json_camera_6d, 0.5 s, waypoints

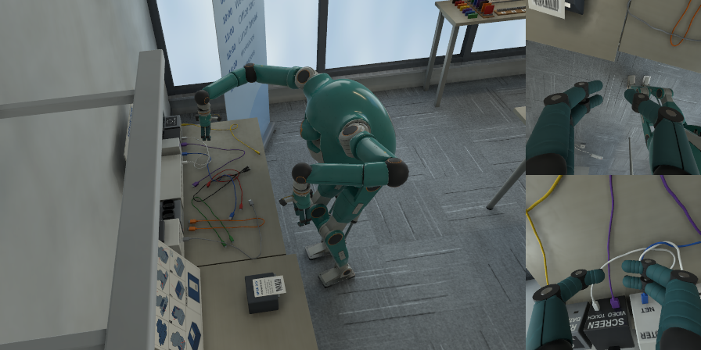R -275 -194 2366, 4 71 70, -5 70 -71, 21, tips 0 -20 129, 12 18 130, -12 19 130. L 139 156 1756, 3 69 72, -32 -68 66, 30, tips 0 24 145, 12 -23 146, -12 -23 146. Base. Camera 2312, -5 -73 -69
{"right": {"position": [-0.275, -0.194, 2.366], "rotation": [0.998, 0.012, -0.065, -0.054, 0.704, -0.708], "gripper": 0.021, "thumb": [0.000, -0.020, 0.129], "index": [0.012, 0.018, 0.130], "middle": [-0.012, 0.019, 0.130]}, "left": {"position": [0.139, 0.156, 1.756], "rotation": [-0.946, 0.250, -0.207, -0.324, -0.675, 0.662], "gripper": 0.030, "thumb": [0.000, 0.024, 0.145], "index": [0.012, -0.023, 0.146], "middle": [-0.012, -0.023, 0.146]}, "base": [0.000, 0.000, 0.000]}

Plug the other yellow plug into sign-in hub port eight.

{"right": {"position": [-0.201, -0.190, 2.357], "rotation": [0.847, -0.387, 0.365, 0.531, 0.572, -0.625], "gripper": 0.022, "thumb": [0.000, -0.019, 0.129], "index": [0.012, 0.018, 0.130], "middle": [-0.012, 0.019, 0.130]}, "left": {"position": [0.139, 0.157, 1.756], "rotation": [-0.946, 0.251, -0.207, -0.324, -0.676, 0.662], "gripper": 0.030, "thumb": [0.000, 0.024, 0.145], "index": [0.012, -0.023, 0.146], "middle": [-0.012, -0.024, 0.146]}, "base": [0.000, 0.000, 0.000]}
